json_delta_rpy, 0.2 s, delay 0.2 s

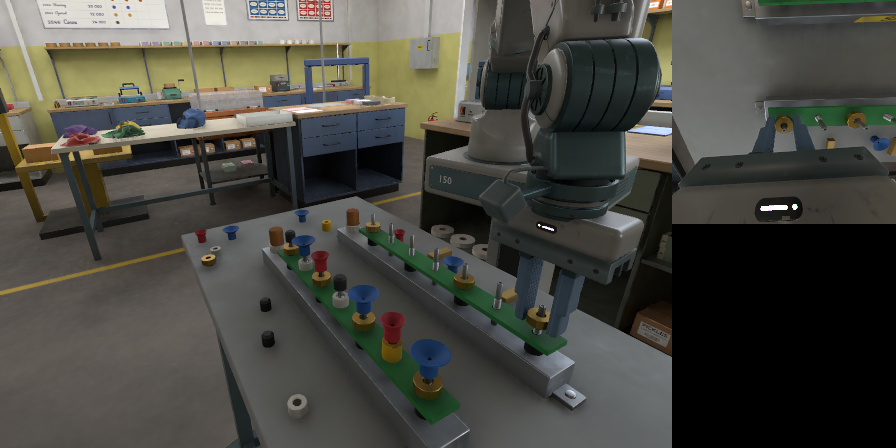R 525 299 77, 0 0 -100, -13 -99 0, 24. Base. Camera 887 412 326, -58 -72 -40, -77 64 -4

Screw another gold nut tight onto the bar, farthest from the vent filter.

{"arm": {"position": {"x": -0.2, "y": -1.2, "z": -0.8}, "rotation": {"roll": 0.0, "pitch": 0.0, "yaw": -24.0}, "grip": 0.18}}
